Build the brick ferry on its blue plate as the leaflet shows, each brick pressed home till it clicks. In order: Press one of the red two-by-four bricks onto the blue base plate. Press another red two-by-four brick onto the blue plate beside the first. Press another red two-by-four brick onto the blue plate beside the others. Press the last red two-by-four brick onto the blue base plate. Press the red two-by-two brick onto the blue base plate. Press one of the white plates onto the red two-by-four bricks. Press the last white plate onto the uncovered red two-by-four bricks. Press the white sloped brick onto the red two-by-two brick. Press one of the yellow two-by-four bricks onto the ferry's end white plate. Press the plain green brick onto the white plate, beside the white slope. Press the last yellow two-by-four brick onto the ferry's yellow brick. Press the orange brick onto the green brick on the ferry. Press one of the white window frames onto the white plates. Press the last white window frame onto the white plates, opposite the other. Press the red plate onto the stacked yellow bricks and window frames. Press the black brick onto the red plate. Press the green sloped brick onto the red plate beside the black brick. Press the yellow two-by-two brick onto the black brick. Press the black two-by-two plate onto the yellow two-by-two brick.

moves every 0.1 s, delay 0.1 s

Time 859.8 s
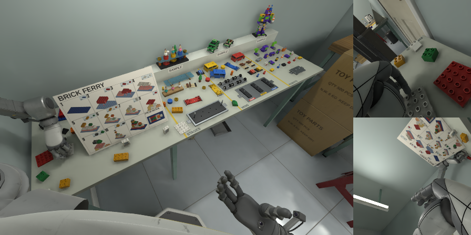C553 R540591267474405518425531558104t509490633i525612635m507613635r489613631e570620156 L365672329500600500460500592030t514482622i517419623m507453580r489456571e364555303

L501499499t500501502i500501500
Lt500497502i501504499m500500499r500500499
Lt500494500i501506498m500500496r500500497
Lt500494499
Lt500494498i501506498m500500497r500500497
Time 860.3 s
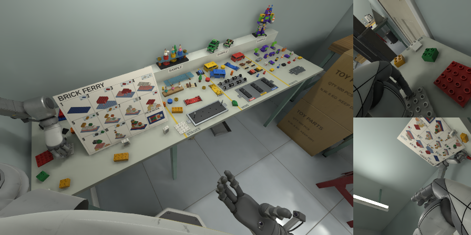C553 R540591267474405518425531558104t509490633i525612635m507613635r489613631e570620156 L365672329500600500460500592029t514482624i517422624m507453578r489456569e364555303

L500497498t500494499m500500497r500500497
L500489498t500494499m500500497r500500497
L501479501500498500500m500500497r500500497
L502473508500490500500m500500497r500499497
L501471517500481500500
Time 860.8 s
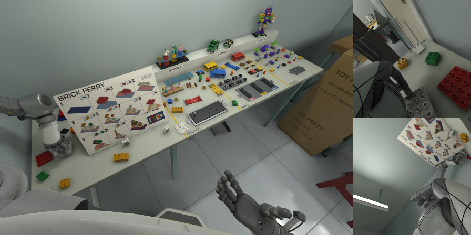C553 R540591267474405517425531558104t509490633i525612635m507613635r489613631e570620156 L365666329500600500457500590029t514482623i517422623m507453573r489456565e363551302

L501472528500475499500m500500497r500499497
L501474535500473499500
L501477539501472499500m500499497r500499498e503502507
L501478541502471499500e503503508
L500479540502471499500
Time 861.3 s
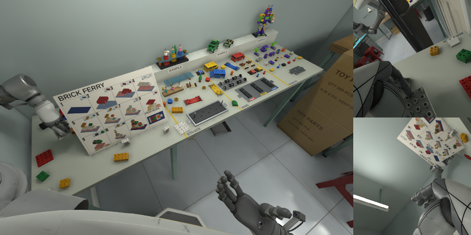C553 R540592267474405518425531558104t509490633i525612635m507613635r489613631e570620156 L365652347501600501420500560029t514482623i517422623m507452569r489455561e362549302

L500481539502471499500t501493499r500499499
L499482539502471499500
L498483538502472500500
L498485537502472500500
L498487536502471500500
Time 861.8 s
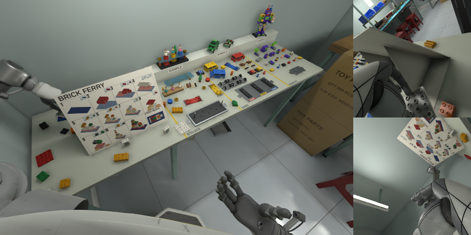C553 R540592267474405518425531558104t509490633i525612635m507613635r489613631e570620156 L364643369501600503400501510029t514482623i517422623m507452568r489454560e364551304

L497488534502471500500
L496489532502471500500
L495491529502471501500
L495492527502472501500e499491500
L495494523502476501500
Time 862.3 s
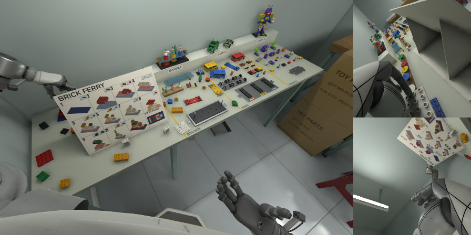C553 R540592267474405518425531558104t509490633i525612635m507613635r489613631e570620156 L361637389499600505412502452029t514482623i517422623m507452568r489454560e365550305

L496497517501480501500
L497499508501488500500
L499499502
hold
L502499498501500501500
